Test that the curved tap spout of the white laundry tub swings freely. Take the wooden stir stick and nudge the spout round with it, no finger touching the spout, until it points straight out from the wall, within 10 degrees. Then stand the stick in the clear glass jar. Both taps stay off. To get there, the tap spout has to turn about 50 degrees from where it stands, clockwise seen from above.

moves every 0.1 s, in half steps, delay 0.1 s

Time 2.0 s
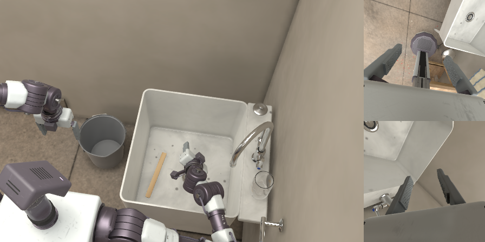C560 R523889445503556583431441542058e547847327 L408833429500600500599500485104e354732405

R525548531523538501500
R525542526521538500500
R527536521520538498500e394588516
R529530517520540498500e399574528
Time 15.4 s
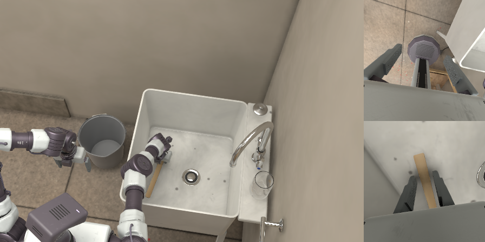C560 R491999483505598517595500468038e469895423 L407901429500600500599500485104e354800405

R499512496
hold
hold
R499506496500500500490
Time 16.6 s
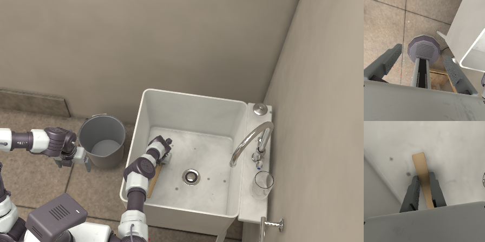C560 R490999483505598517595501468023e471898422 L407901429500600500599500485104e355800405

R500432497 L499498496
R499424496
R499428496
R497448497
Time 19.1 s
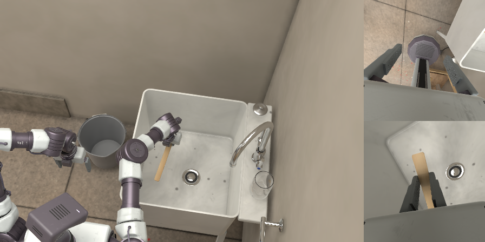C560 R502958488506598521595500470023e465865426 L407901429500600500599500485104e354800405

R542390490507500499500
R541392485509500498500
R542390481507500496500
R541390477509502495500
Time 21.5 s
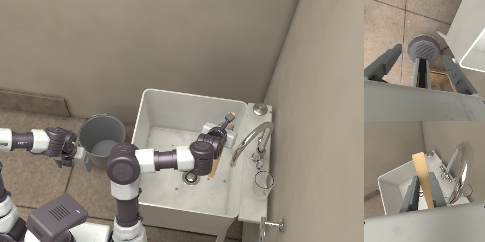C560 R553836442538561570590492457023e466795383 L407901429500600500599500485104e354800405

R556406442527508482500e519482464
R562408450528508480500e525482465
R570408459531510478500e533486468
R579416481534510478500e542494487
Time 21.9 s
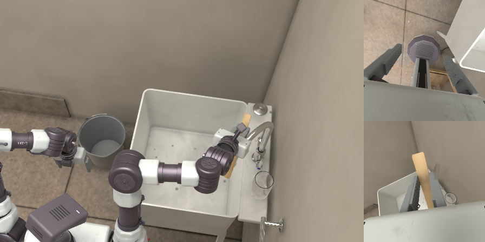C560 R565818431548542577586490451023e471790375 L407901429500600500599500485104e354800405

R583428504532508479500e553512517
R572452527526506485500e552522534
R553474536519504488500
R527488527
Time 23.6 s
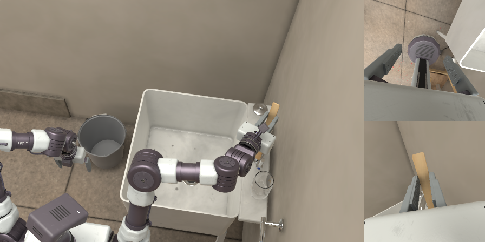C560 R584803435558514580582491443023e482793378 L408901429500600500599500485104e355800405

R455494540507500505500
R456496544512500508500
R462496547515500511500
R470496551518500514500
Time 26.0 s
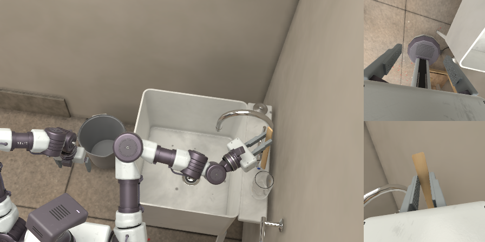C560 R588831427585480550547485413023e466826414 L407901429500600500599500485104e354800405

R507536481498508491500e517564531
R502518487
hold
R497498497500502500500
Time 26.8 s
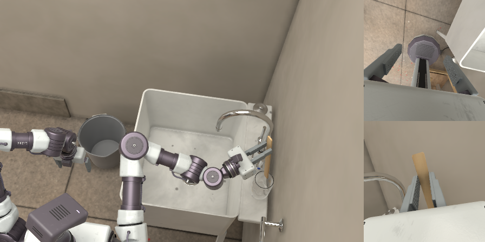C560 R589838424587477544541482411023e468838420 L407901429500600500599500485104e354800405

hold
R499496496
hold
R499496496
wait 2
R500516497
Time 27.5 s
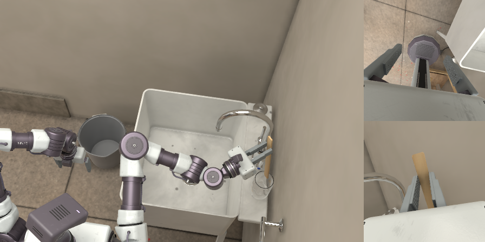C560 R590838423587477544541482411023e468838420 L407901429500600500599500485104e354800405

R502536496
R506560495
R506572495
R503584495e533618519
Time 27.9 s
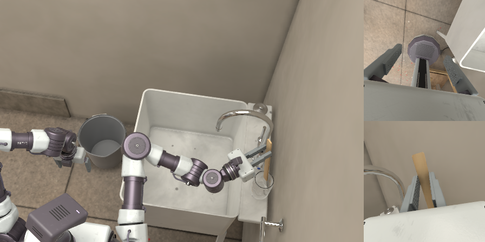C560 R590845423587477544541482411023e471846422 L407901429500600500599500485104e354800405

R503588495e530620516
R502592493e528622507
R502592493e521622500
R502572493e514592495
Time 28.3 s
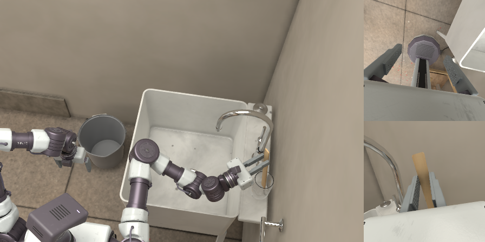C560 R591862422587477544541481410023e477869426 L407901429500600500599500485104e354800405

R502546496e509554495
R499520496
R497506497
hold
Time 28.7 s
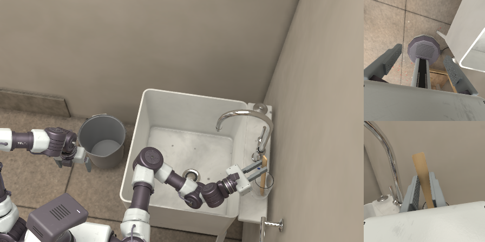C560 R592873422586476544541481411023e479882425 L407901429500600500599500485104e354800405

hold
hold
R500504497500500503537
hold
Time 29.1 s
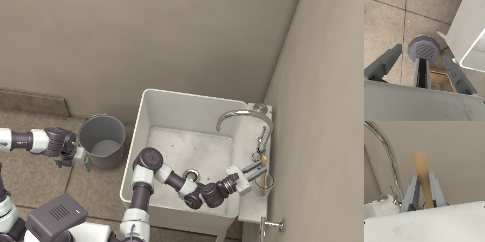C560 R591873422586475544541481411023e479883425 L407901429500600500599500485104e354800405

hold
hold
hold
hold
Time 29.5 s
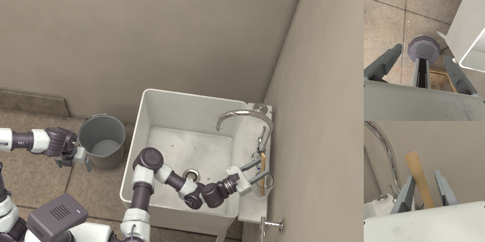C560 R592874422587476544541482411051e479882425 L408901429500600500599500485104e355800405

hold
hold
R488498495
R467496490
R436494482
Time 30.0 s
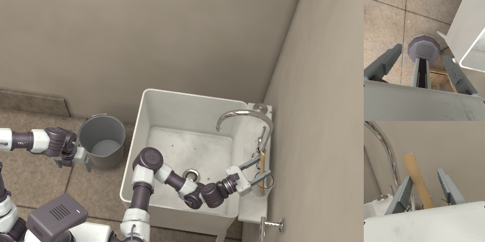C560 R591873422587477544541482411060e479882425 L408901429500600500599500485104e354800405

R409490476e432526499
R402490474e424528495
R414492475e432526493
R442496482e451520493
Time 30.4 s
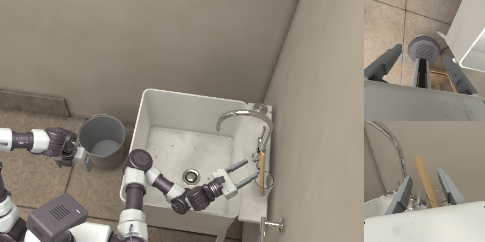C560 R576872418587477544541482411060e467887424 L407901429500600500599500485104e355800405

R472498490e475510496
Re494498500
hold
R500498497
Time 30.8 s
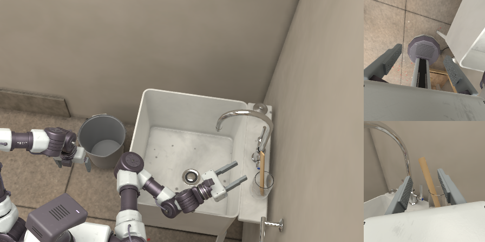C560 R568872416587477544541482411060e461890423 L407901429500600500599500485104e354800405

hold
hold
hold
hold
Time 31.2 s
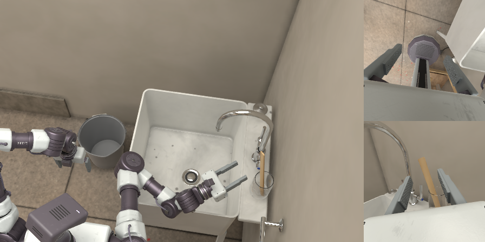C560 R569872416587476544541482411060e461890423 L407901429500600500599500485104e354800405

hold
hold
hold
hold
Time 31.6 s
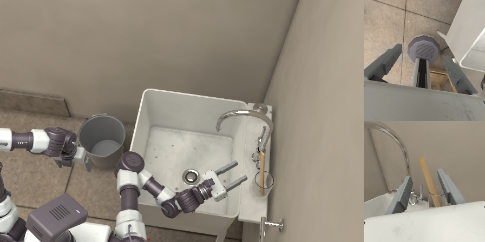C560 R569872416587477544541482411060e461890423 L407901429500600500599500485104e354800405

done
